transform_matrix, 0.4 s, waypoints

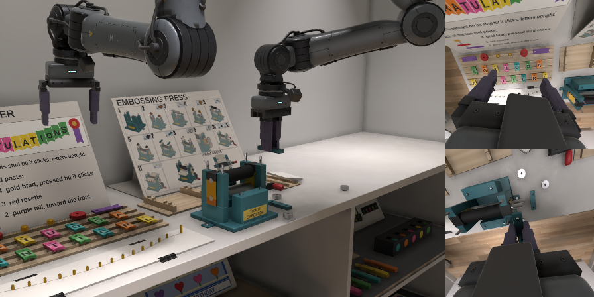R 161 -157 172, 1 0 -100, -3 -100 0, 17. L 400 246 253, 10 0 -99, -29 -96 -3, 94. Base. Camera -635 790 413, 70 -69 -20, -70 -71 1
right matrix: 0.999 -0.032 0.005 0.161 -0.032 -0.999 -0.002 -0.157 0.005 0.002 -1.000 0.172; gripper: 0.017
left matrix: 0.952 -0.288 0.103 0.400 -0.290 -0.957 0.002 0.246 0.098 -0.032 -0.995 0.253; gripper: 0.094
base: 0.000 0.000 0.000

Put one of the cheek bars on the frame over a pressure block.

right matrix: 1.000 -0.008 0.001 0.188 -0.008 -1.000 -0.002 -0.025 0.001 0.002 -1.000 0.186; gripper: 0.000
left matrix: 0.952 -0.288 0.103 0.400 -0.290 -0.957 0.001 0.246 0.099 -0.031 -0.995 0.253
